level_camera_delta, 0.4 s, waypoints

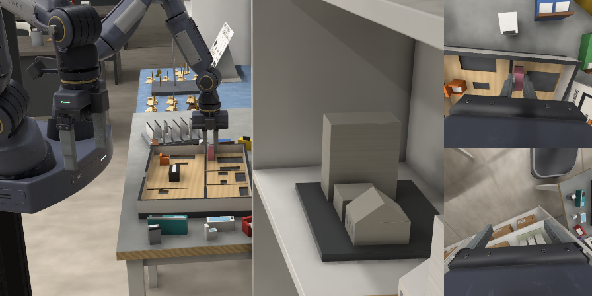R -250 372 1056, 0 100 0, 25 0 97, 110. L -48 653 1857, 0 100 0, 100 0 2, 19. Base. Camera 709, -1 33 94, 100 2 0

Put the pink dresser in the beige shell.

R499499500500500500500 L500497501501500499481 B500500500
